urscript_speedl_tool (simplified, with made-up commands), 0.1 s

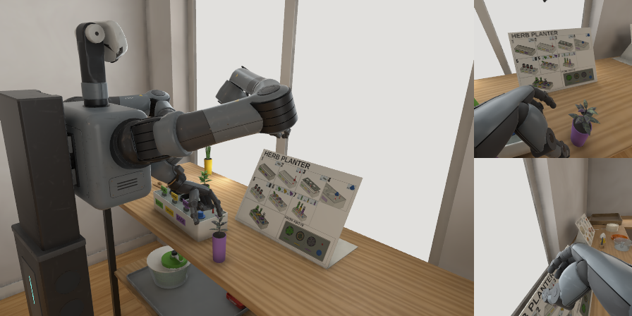R 150 245 1118, 40 71 58, 82 0 -57, 30, tips 17 24 124, 26 70 125, 6 70 125, -13 40 67. L -83 493 958, 33 85 -42, -72 -7 -70, 47, tips 17 -3 124, 27 -89 125, 6 -44 75, -13 -40 67. Camera 616, 1 29 96, 100 -3 0

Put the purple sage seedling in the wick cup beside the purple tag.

right: speedl(in_tool([0.000, 0.000, 0.000, 0.00, 0.00, 0.00]), a=5)
right: rq_move(175)
right: set_thumb([0.000, 0.000, 0.000])
right: set_index([0.000, 0.000, 0.000])
right: set_middle([0.000, 0.000, 0.000])
right: set_ring([0.000, 0.000, 0.000])
left: speedl(in_tool([0.023, 0.008, 0.022, -0.01, 0.12, -0.01]), a=5)
left: rq_move(129)
left: set_thumb([0.000, 0.000, 0.000])
left: set_index([0.000, 0.000, 0.000])
left: set_middle([0.000, 0.000, 0.000])
left: set_ring([0.000, 0.000, 0.000])
